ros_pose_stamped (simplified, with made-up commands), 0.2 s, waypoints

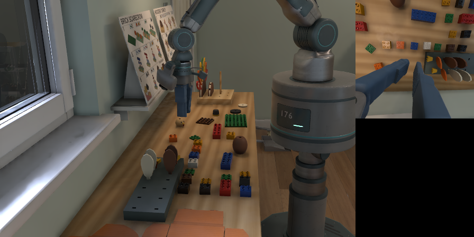R 575 -173 167, 6 5 -100, 91 41 8, 15. Base. Camera 1433 776 569, -63 -71 -31, -74 67 -4
pose: {position: {x: 0.5751, y: -0.1734, z: 0.1666}, orientation: {x: 0.540, y: 0.841, z: 0.039, w: 0.014}}
gripper: {position: 0.0150}
base: {forward: 0.0000, left: 0.0000, turn_left: 0.000}

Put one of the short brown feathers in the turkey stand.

pose: {position: {x: 0.6593, y: -0.1199, z: 0.1527}, orientation: {x: 0.491, y: 0.871, z: 0.020, w: 0.009}}
gripper: {position: 0.0145}
base: {forward: 0.0003, left: 0.0002, turn_left: 0.000}
